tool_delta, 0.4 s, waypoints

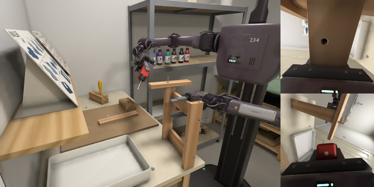R 23 208 846, 16 42 -89, 48 -82 -30, 42. L 143 316 637, -95 2 -30, 2 100 0, 59. Base. Camera 574, 0 36 93, 100 1 0

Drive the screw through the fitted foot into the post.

R466587466509502549490 L502508499499501503490 B500500500
